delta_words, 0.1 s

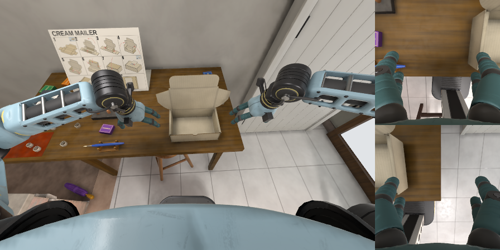R 240 440 312, -2 97 26, 100 0 5, 112, tips 19 -65 131, 19 64 131, -19 64 131, -19 -64 131. L -180 440 291, -2 97 26, 100 0 5, 112, tips 18 66 131, 19 -66 131, -19 -66 131, -19 66 131. Base. Head 0 58. Camera 581, 0 85 53, 100 0 0

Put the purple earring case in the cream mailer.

R right 0t500500500i500502500m500502500r500498500 L left 6 down 2 away 1 tipnear 1t501494500i500506500m500507500r500494500 E500499
